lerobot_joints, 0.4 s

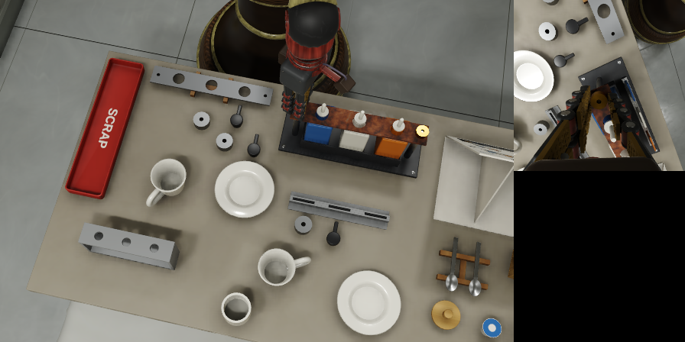R joints -38 20 30 93 0 38 129, 475 351 152, 0 0 -100, -100 1 0, 25. Torso joints 255. Camera 965 582 1221, -29 -19 -94, -57 82 0
{"j1.pos": -38.3, "j2.pos": 19.6, "j3.pos": 29.6, "j4.pos": 92.6, "j5.pos": -0.1, "j6.pos": 37.7, "j7.pos": 128.7, "grip.pos": 19, "t1.pos": 255.2}

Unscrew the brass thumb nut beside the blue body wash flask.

{"j1.pos": -38.3, "j2.pos": 19.7, "j3.pos": 29.5, "j4.pos": 92.5, "j5.pos": -0.1, "j6.pos": 37.9, "j7.pos": 128.6, "grip.pos": 13, "t1.pos": 255.2}
